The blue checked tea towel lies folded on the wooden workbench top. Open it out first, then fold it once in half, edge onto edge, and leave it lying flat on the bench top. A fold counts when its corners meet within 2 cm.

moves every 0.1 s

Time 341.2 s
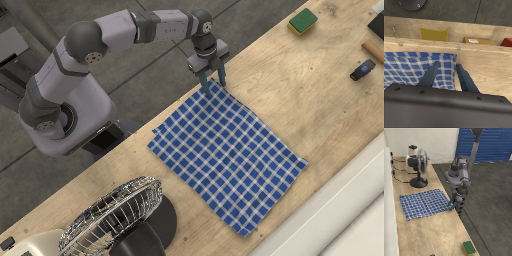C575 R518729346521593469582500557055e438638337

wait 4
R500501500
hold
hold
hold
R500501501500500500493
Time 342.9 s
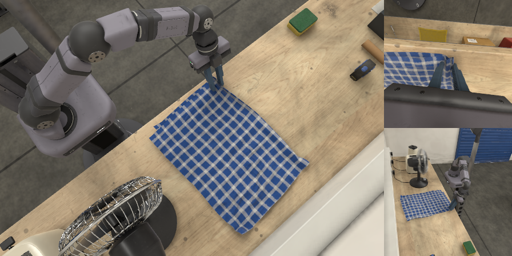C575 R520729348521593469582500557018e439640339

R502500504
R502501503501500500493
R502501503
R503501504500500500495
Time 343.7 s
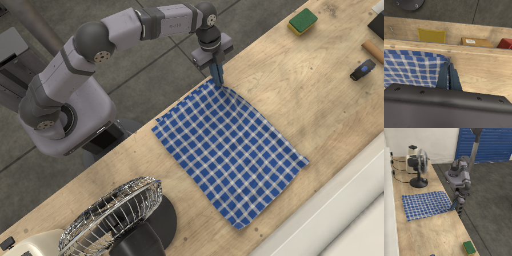C575 R522729351521593469582500557005e441643340

R500501501
hold
R500501500
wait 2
R509500506500500500540
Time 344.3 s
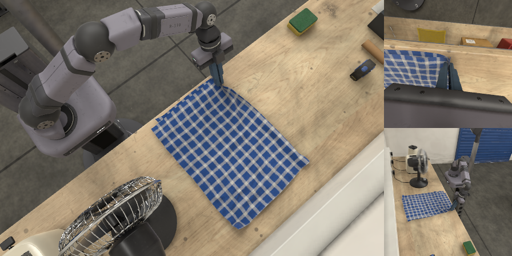C575 R522729351521593469582500557005e441643340

R516498511500500500540
R513496510500500500540
R505491504
R500484500
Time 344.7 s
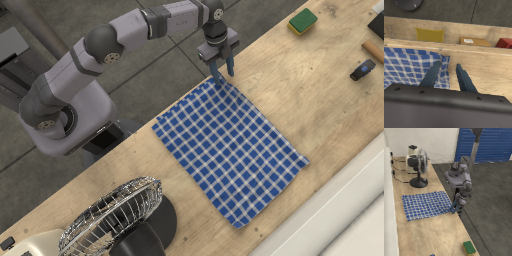C575 R526727355521593469582501557050e444649343

R499481499
R499487499
hold
hold
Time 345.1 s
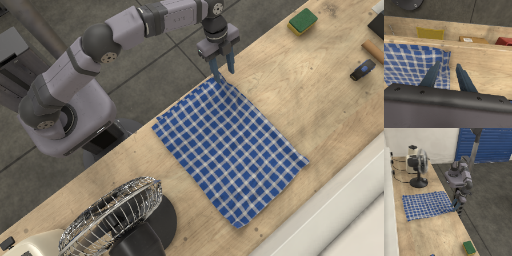C575 R526722354521593469582500557050e443647342

hold
R495500497499503499520
R489500493498507499500
R482499490497510498500
R478499487496513498500
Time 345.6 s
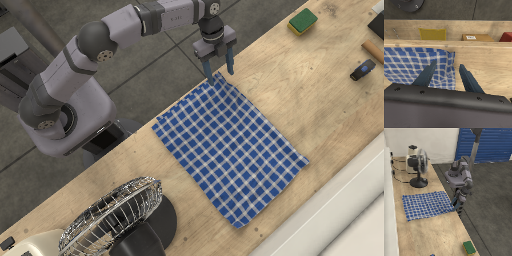C575 R522722352520591465587500550070e441643342

R475499485495514497500
R475499485495514497500
R477500486496513498500
R481502489497512499500
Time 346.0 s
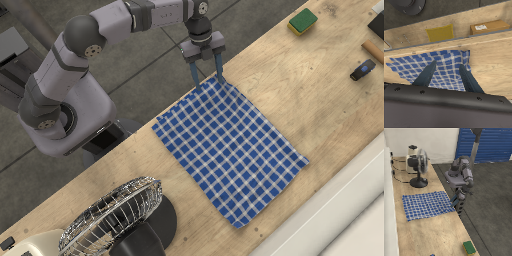C575 R511721345516588455595499531070e436638341

R487508493497508499500
R493513496
R497515498500501500500
R500513499
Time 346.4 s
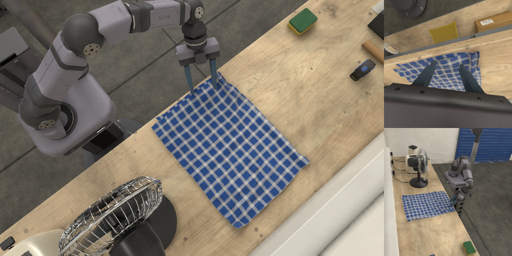C575 R507726343513587452597498524070e436638342

R501509500
hold
hold
hold
R500500500
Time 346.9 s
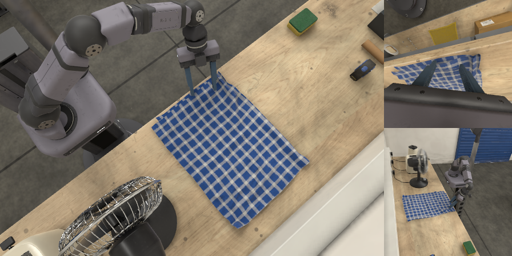C575 R507728343513587452597498524070e436639342

R500502499
R500504499499500500500
R500504500
R500504500
